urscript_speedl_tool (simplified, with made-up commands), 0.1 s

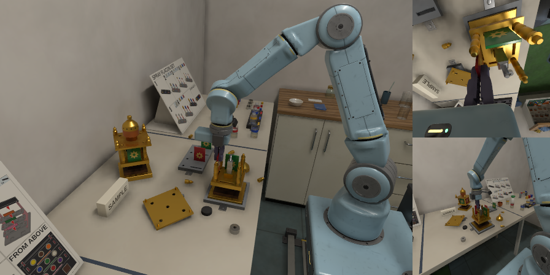R 56 453 741, 0 100 -1, 96 0 -27, 3. Base. Camera 590, 2 46 89, 100 -3 0

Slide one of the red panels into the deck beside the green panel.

speedl(in_tool([0.000, 0.000, 0.005, 0.00, 0.00, 0.00]), a=5)
rq_move(255)
set_base([0.000, 0.000, 0.00])
